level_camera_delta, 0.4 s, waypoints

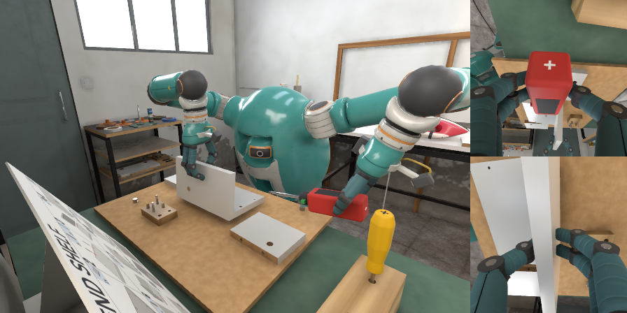R -97 259 634, 3 100 6, -65 7 -76, 12, tips 0 -15 145, 12 14 145, -12 14 145. L 207 248 431, -30 91 27, -67 1 -74, 35, tips 0 26 144, 12 -27 146, -12 -27 146. Base. Camera 391, -1 32 95, 100 3 0

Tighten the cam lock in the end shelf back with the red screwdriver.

R501515501491500508488t500530481i500480492m500481492 L500499500500500500485t500469486i500526491m500526491
